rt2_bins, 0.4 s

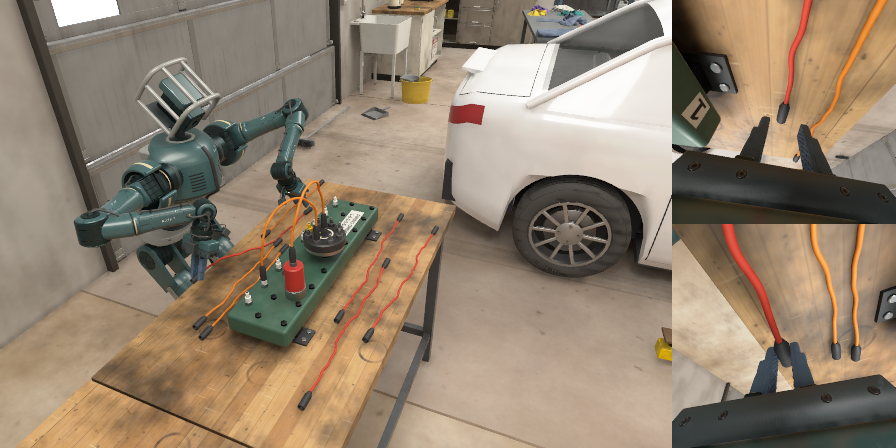R 332 -360 79, -5 -35 -94, 99 -13 -1, 18. L 404 181 70, 6 50 -86, -99 13 1, 38. Base. Camera 1232 -1253 990, -36 77 -53, 91 42 -2

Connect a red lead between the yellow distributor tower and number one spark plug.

0 128 128 128 128 128 128 255 130 143 113 128 128 132 167 128 128 128
